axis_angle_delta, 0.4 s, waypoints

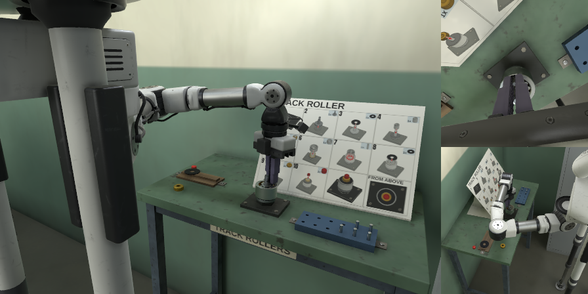R 621 -172 78, 1 0 -100, -44 -90 0, 5. Base. Camera -85 -439 387, 82 50 -29, 52 -85 0

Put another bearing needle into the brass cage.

rotation: -0.33 -0.94 -0.02 0.3; gripper: 1.5
